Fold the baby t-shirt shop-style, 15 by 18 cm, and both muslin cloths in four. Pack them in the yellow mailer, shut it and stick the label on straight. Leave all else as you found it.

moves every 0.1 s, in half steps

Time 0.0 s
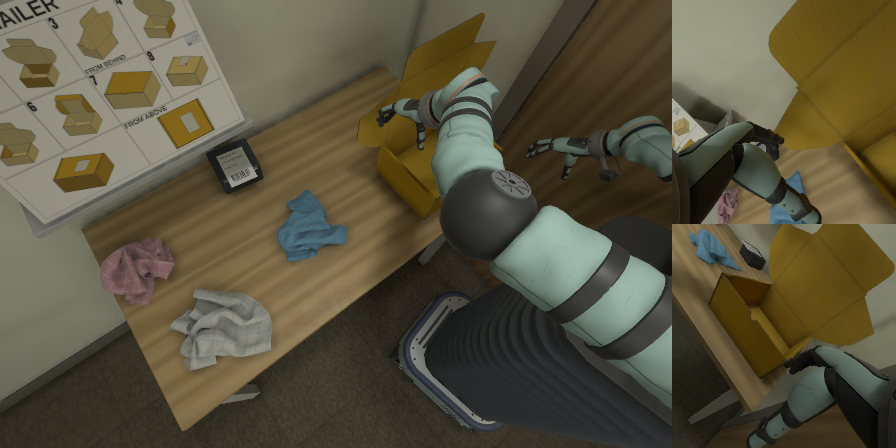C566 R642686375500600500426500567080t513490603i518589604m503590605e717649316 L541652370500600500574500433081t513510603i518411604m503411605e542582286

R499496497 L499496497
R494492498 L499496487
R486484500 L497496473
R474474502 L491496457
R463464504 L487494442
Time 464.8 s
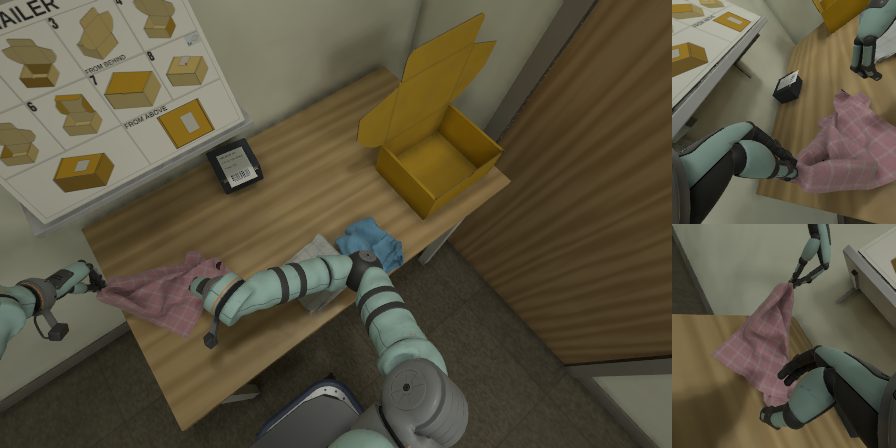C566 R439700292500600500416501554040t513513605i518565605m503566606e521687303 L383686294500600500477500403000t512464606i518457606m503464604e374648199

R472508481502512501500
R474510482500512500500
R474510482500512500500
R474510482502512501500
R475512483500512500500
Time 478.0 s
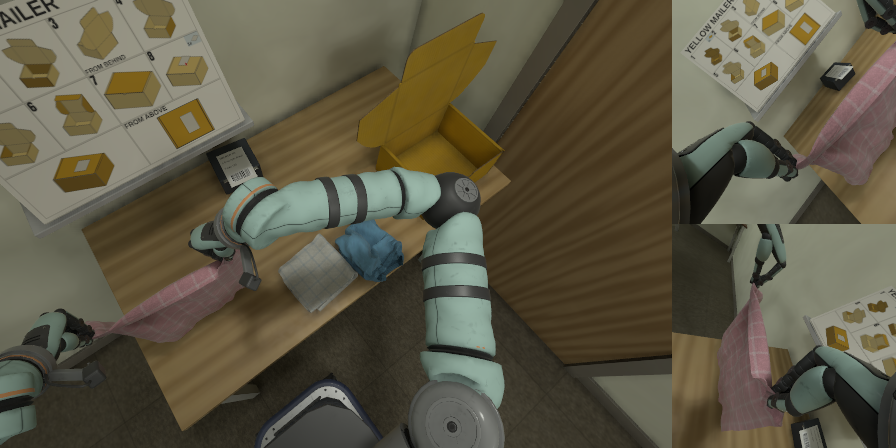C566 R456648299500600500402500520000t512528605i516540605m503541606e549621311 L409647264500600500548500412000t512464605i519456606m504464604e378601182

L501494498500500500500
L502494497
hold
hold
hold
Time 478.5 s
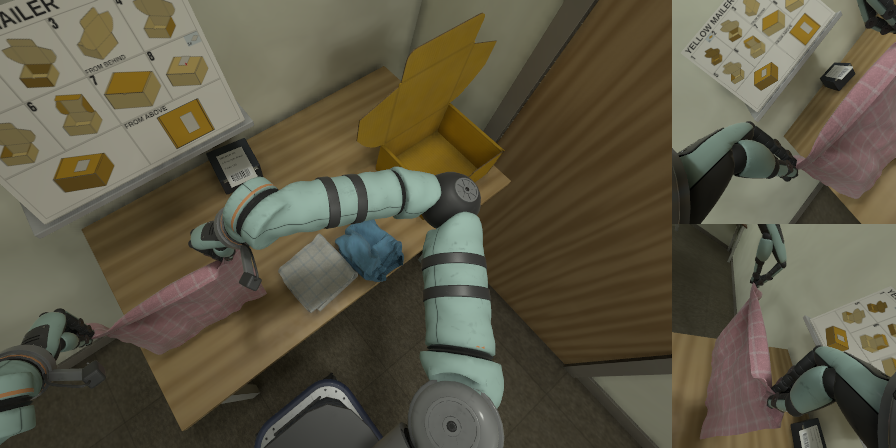C566 R456648298500600500402500519000t512528605i516540605m503541606e549621311 L409647264500600500548500412000t512464605i519456606m504464604e378601182

hold
hold
hold
hold
hold
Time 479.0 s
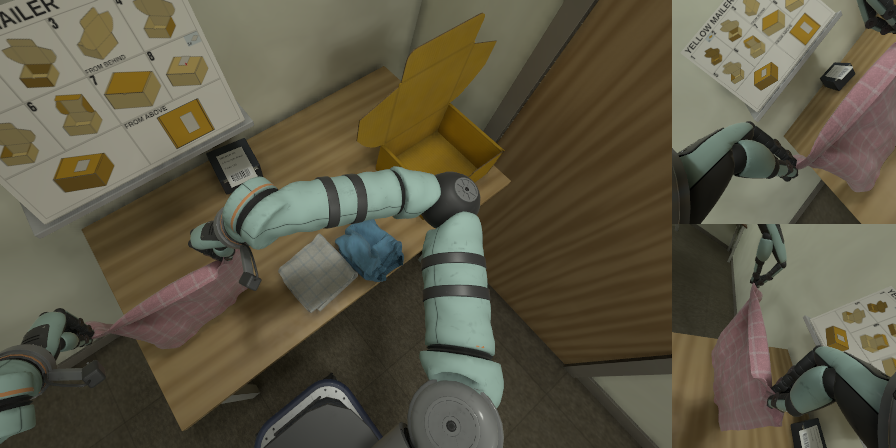C566 R456648298500600500402500519000t512528605i516540605m503541606e549621311 L409647264500600500548500412000t512464605i519456606m504464604e378601182

hold
hold
hold
hold
hold
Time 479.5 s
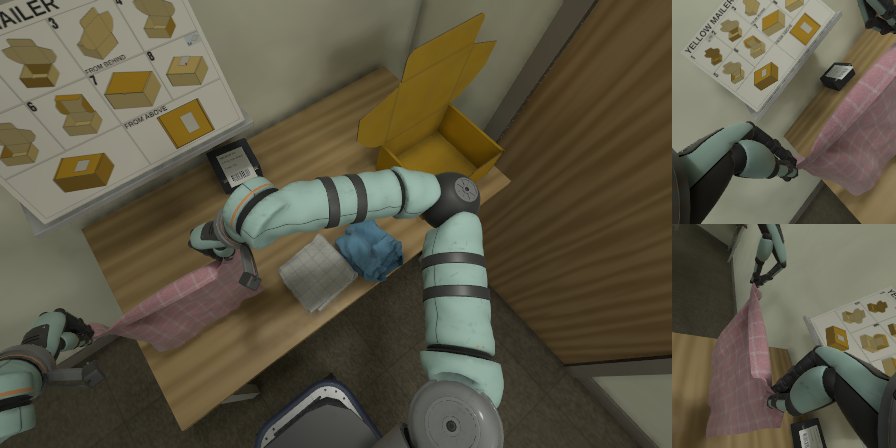C566 R456648299500600500402500519000t512528605i516540605m503541606e549621311 L409647264500600500548500412000t512464605i519456606m504464604e378601182

hold
hold
hold
hold
hold
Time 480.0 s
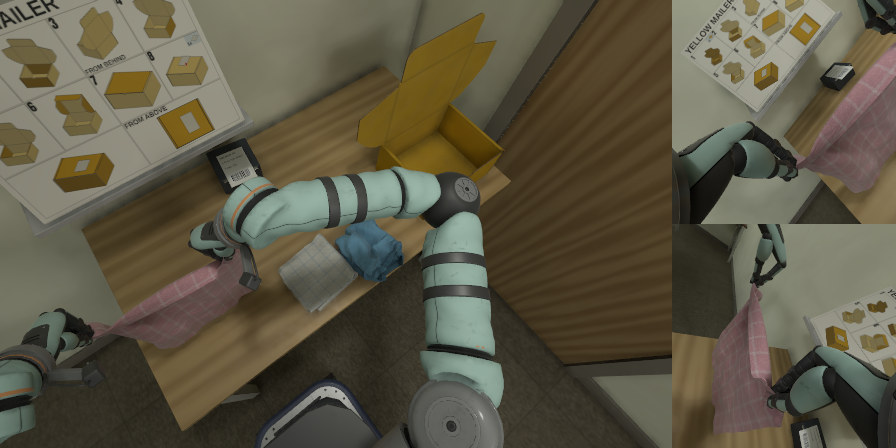C566 R456648298500600500402500519000t512528605i516540605m503541606e549621311 L409647264500600500548500412000t512464605i519456606m504464604e378601182

hold
hold
hold
hold
hold
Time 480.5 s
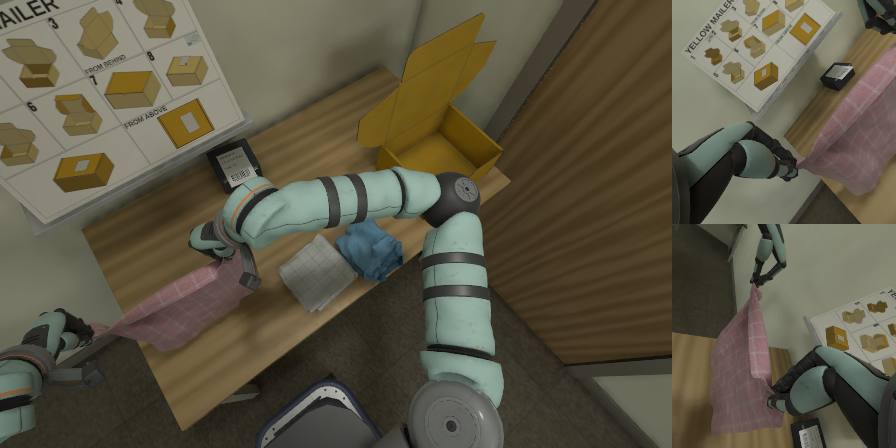C566 R456648298500600500402500519000t512528605i516540605m503541606e549621311 L409647264500600500548500412000t512464605i519456606m504464604e378601182

hold
hold
hold
hold
hold
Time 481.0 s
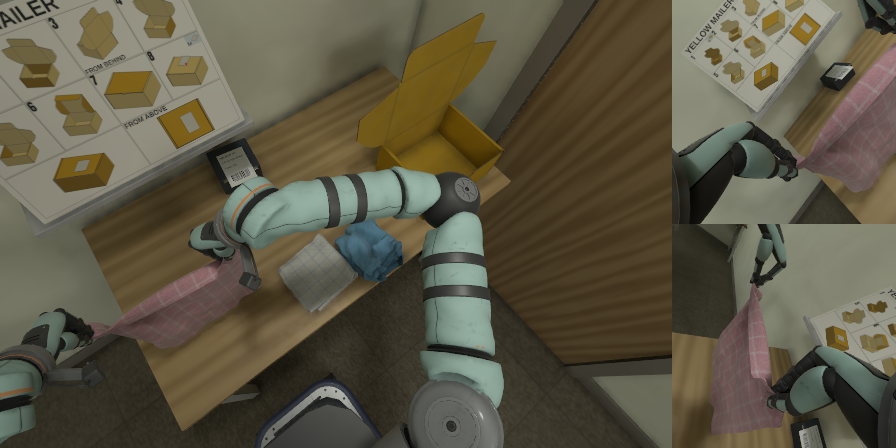C566 R456648298500600500402500519000t512528605i516540605m503541606e549621311 L409647264500600500548500412000t512464605i519456606m504464604e378601182

hold
hold
hold
hold
hold
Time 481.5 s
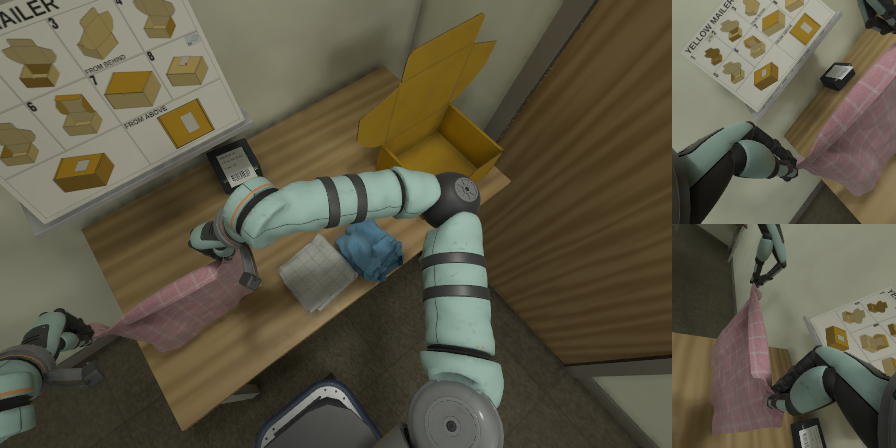C566 R456648298500600500402500519000t512528605i516540605m503541606e549621311 L409647264500600500548500412000t512464605i519456606m504464604e378601182

hold
hold
hold
hold
hold
hold
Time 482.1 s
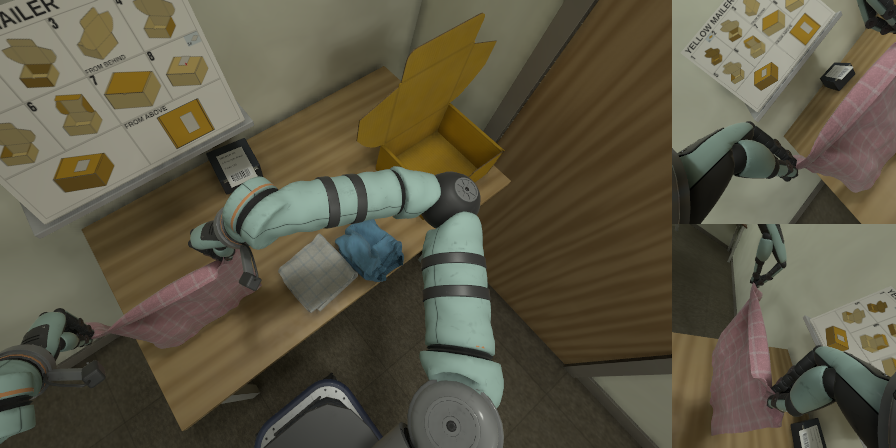C566 R456648298500600500402500519000t512528605i516540605m503541606e549621311 L409647264500600500548500412000t512464605i519456606m504464604e378601182

hold
hold
hold
hold
hold
hold
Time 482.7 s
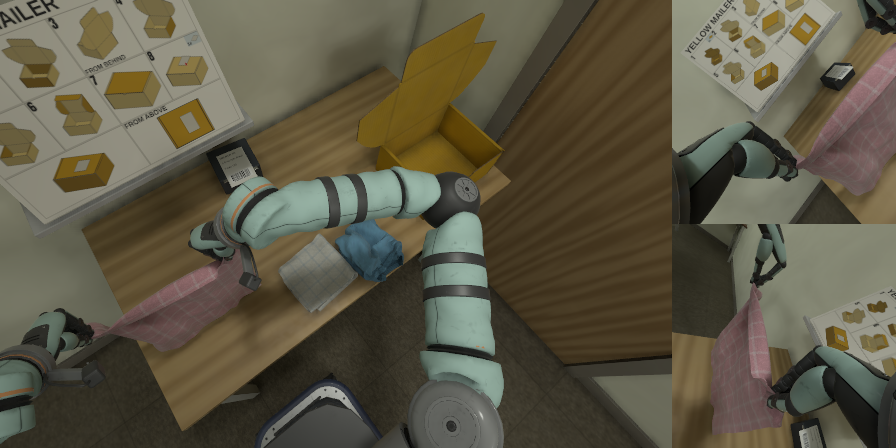C566 R456648298500600500402500519000t512528605i516540605m503541606e549621311 L409647264500600500548500412000t512464605i519456606m504464604e378601182

R505498493 L503498492500494500500
R507498490502498501500 L505498489500488500500
R510496485502496501500 L509498484500480500500
R513496482500494500500 L511498481500474500500
R514498480500494500500 L512500479500472500500
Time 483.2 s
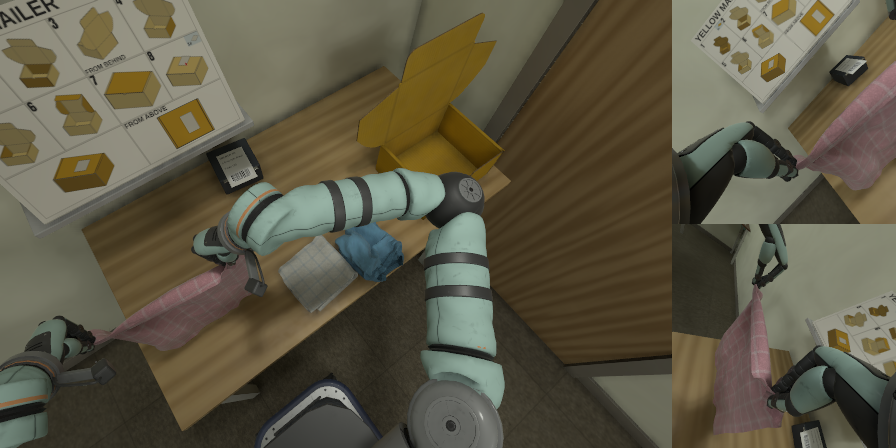C566 R458648296500600500401500517000t512528605i516540605m503541606e551621311 L411647261500600500560500420000t513464605i519456606m504464604e379598183

R513500482500494500500 L511500481500472500500
R513500482500494500500 L511500481498472499500
R513500482500494500500 L511500481497472501500
R513500482500494500500 L509498480499472502500
R513498482498494499500 L511500481500472500500
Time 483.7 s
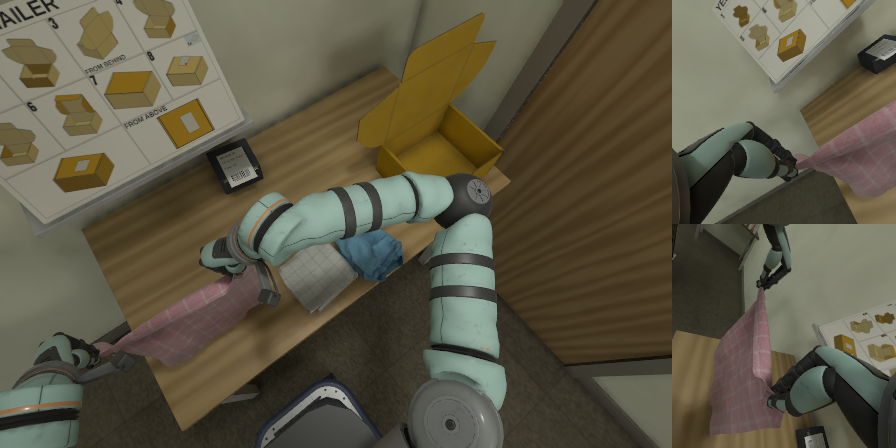C566 R461648292499600501401499511000t512529605i516540605m503541606e553621310 L414648256500600500579500439000t513464605i519456606m504464604e383591187

R513498482500494500500 L511500481500472500500
R511500484500496500500 L511500481500472500500
R511500484500496500500 L510500482500472500500
R511500484500496500500 L510502482499472502500
R511502484500496500500 L510502482499472502500
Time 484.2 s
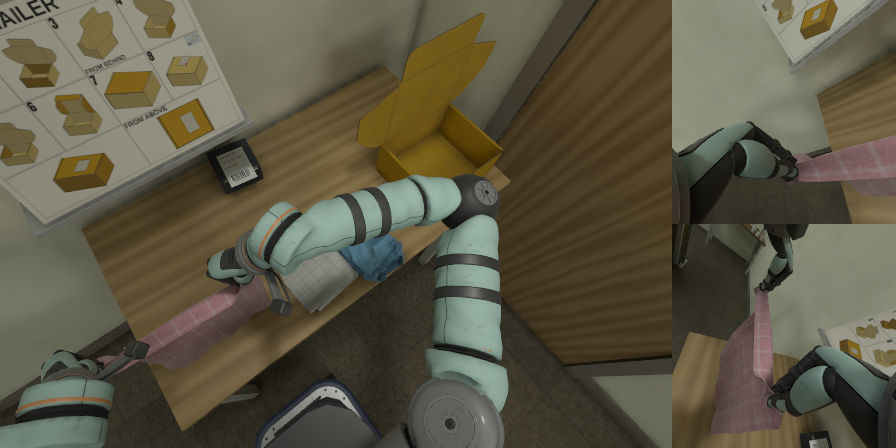C566 R464649287499600500400499507000t512529605i516540605m503541606e556621310 L416649252500600500593500462000t513464606i519456606m504464604e389584192

R511502484500496500500 L510500482500472500500
R510502485501496498500 L510500482498472499500
R509502484501496498500 L509502484498474499500e542456512
R506500487500496500500 L506502487500478500500e551446507
R507498490 L507498490500484500500i498513495e544456504
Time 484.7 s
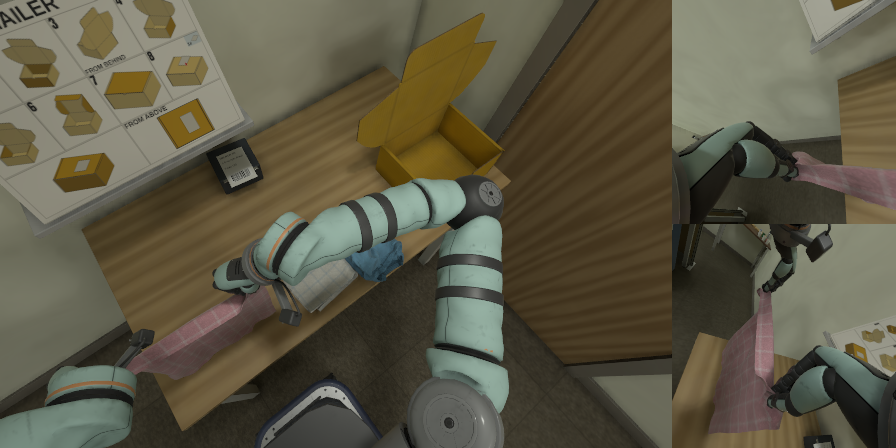C566 R467650284500600501400500503000t512529605i516540605m503541606e557621310 L419650248500600500599500487000t513464606i519456606m504465604e399573195

R505498493 L505496493500492500500e523478502
Le506494502
hold
hold
hold
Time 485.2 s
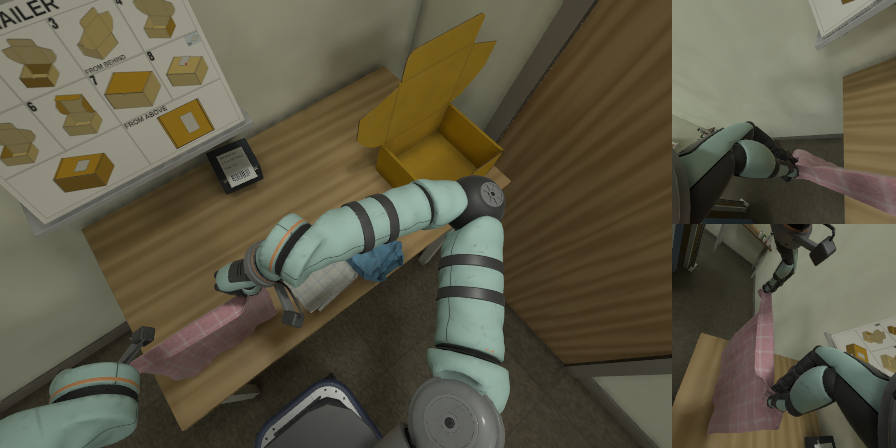C566 R467650283500600500400500503000t512529605i516540605m503541606e558621310 L419650248500600499600500490000t513464606i519456606m504465604e402570195

hold
hold
hold
hold
hold
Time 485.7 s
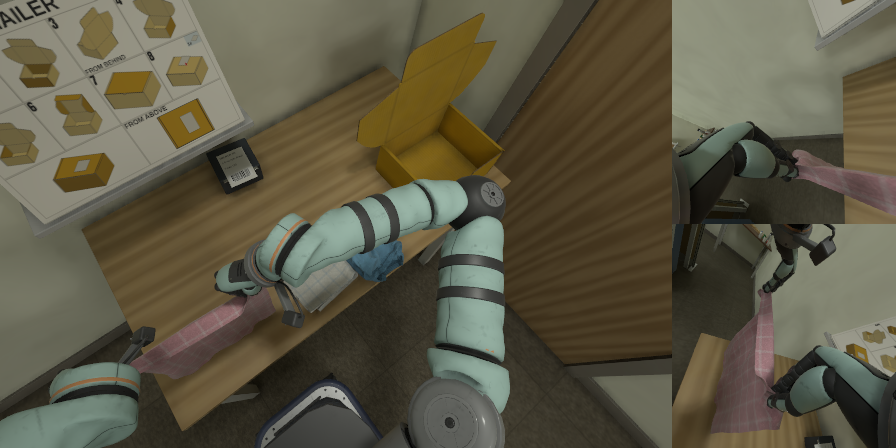C566 R467650283500600500400500503000t512529605i516540605m503541606e558621310 L420650248500600499599500490000t513464606i519456606m504465604e402570195

hold
hold
hold
hold
hold
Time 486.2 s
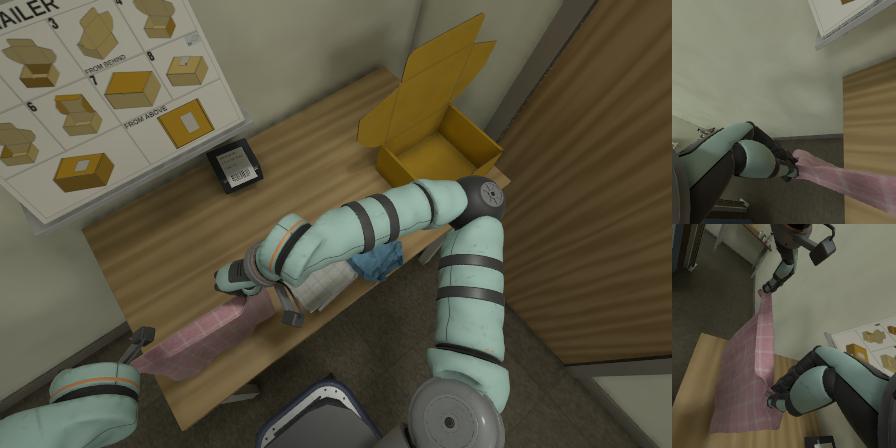C566 R467650283500600500400500503000t512529605i516540605m503541606e558621310 L419650248500600499599500490000t513464606i519456606m504465604e402570195

hold
hold
hold
hold
hold
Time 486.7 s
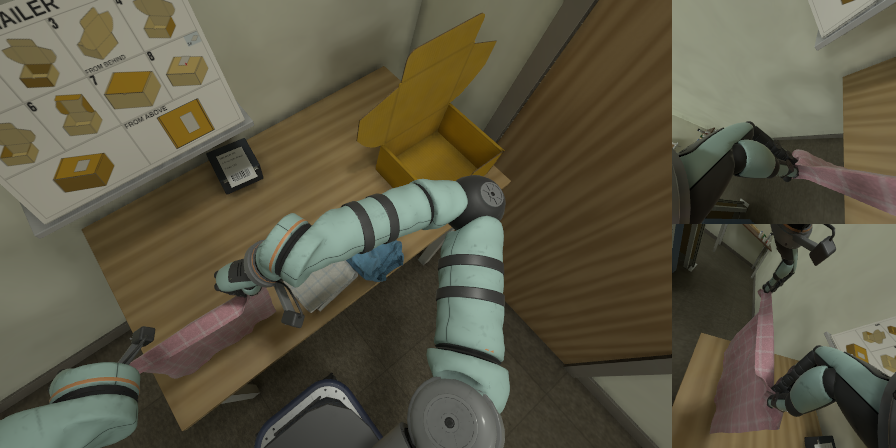C566 R467650283500600500400500503000t512529605i516540605m503541606e558621310 L419650248500600499599500490000t513464606i519456606m504465604e402570195

hold
hold
hold
hold
hold
hold
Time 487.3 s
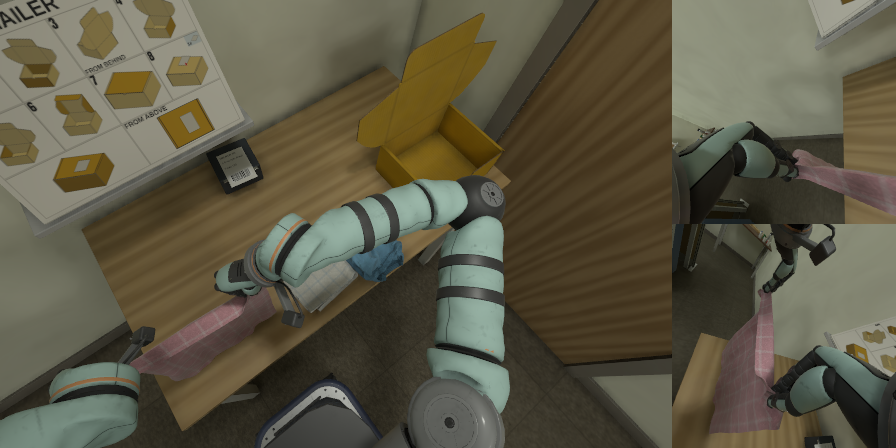C566 R467650283500600500400500503000t512529605i516540605m503541606e558621310 L419650248500600499599500490000t513464606i519456606m504465604e402570195

R502500487 L499500487500498500500e509490497
R503504478 L502504477500496500500e519480494
R505508472 L503508471502492501500e531470494
R504512469498498499500 L503514471502490501500e541466497
R502516480 L502516480500492500500e540474506
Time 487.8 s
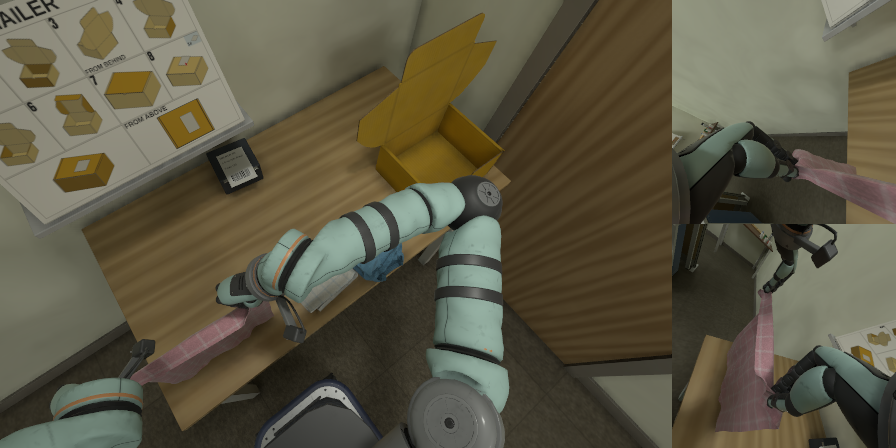C566 R468652279500600500400500503000t512529605i516540605m503541606e557621310 L420652244500600500600500494000t513464606i519456606m504465604e409564194

R500518493 L500518493e531486514
R498522506 L497522505500498500500e521498522
R497526515 L495526514e512510528
R496524519 L495524518e507516529
R496522519 L495522518
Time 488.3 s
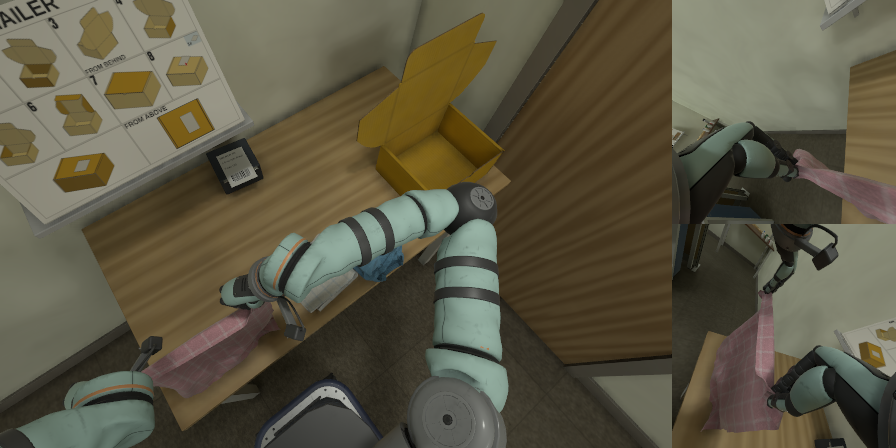C566 R467660281500600499400500502000t512529605i516540605m503541606e557627310 L419660245500600500600500497000t513464606i519456606m504465604e414564200

R496520519 L494520520
R495520518 L494520520500502500500
R495518521 L495518521
R494516523 L494518523502502501500
R493516524 L491518523
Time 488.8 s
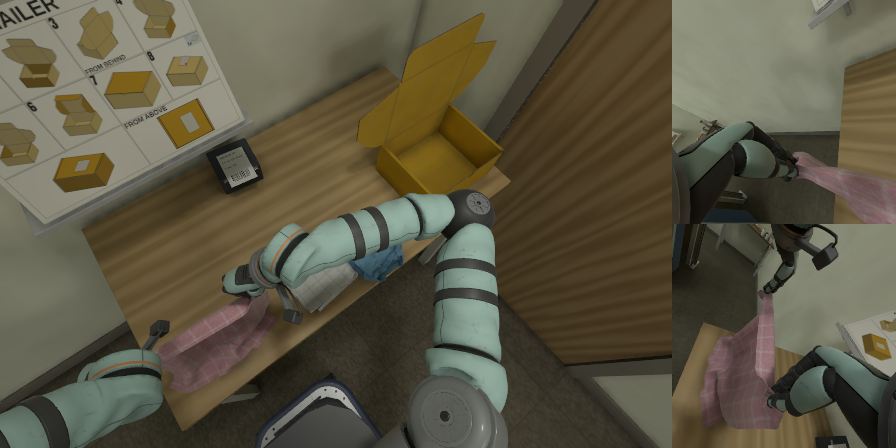C566 R466666287500600499400500502000t512529605i516540605m503541606e558631309 L418666252500600500600500496000t513464606i519456606m504465604e414569207

R491516523 L491516523500502500500
R491518523 L490516522
R491518520 L489518519501502498500
R489516519 L489518519503504499500
R487518518 L487518518502504501500
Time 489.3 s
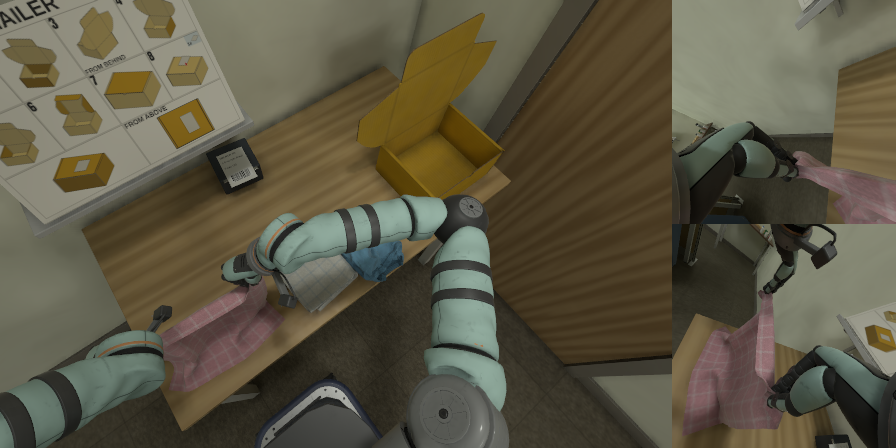C566 R463671294500600499400500502000t512529605i516540605m503541606e557635309 L415671258500600500600500494000t513464606i519456606m504465604e412574212

R489520516501502498500 L487520518500504500500
R489518516 L487518518
R487518518502502501500 L487518518502504501500
R487520518 L489520516
R489520516 L487520515500504500500
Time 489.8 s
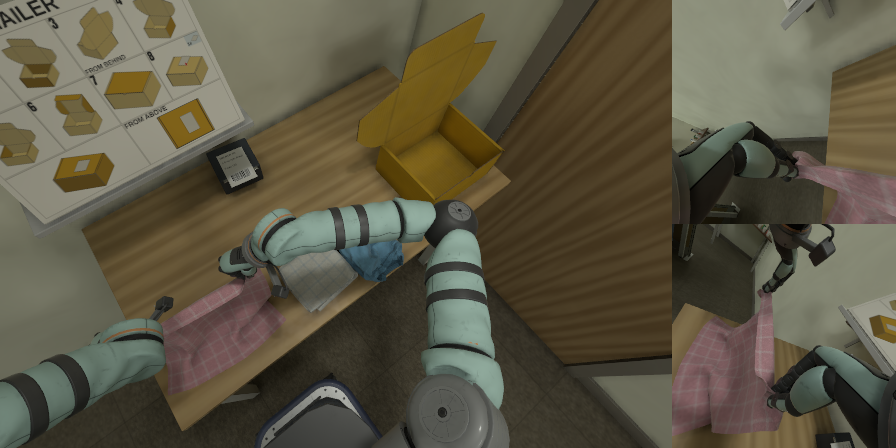C566 R459677299500600500400500504000t512529605i516540605m503541606e555640309 L412677263500600500600500491000t513464606i519456606m504465604e410580216

R489520516500502500500 L486520517
R489518516 L487520518503502499500
R489518516 L486520517503504499500
R487520518 L486518517
R487520518502502501500 L487520515500502500500
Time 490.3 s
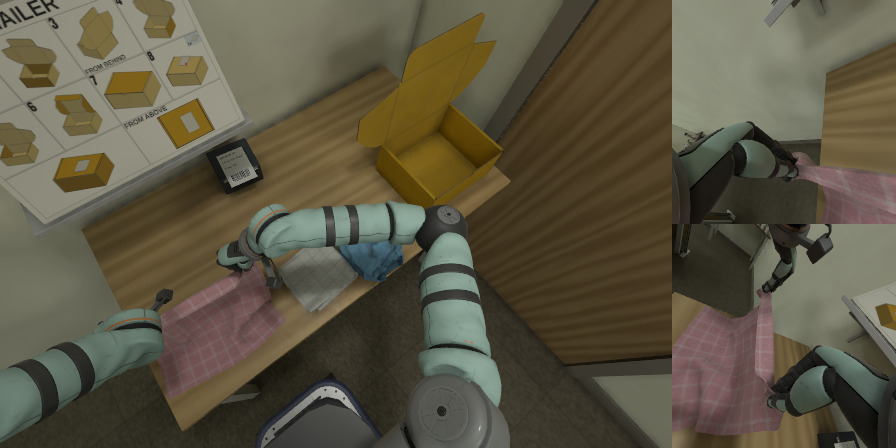C566 R456684305500600499400501504000t512529605i516540605m503541606e552644309 L407684269500600500599500488000t513464606i519456606m504465604e408587219

R489520516 L487520515500504500500
R487520515 L486518517
R487518515501502498500 L487520515502504501500
R487518518 L487520515502506501500
R486520517 L486520517500506500500
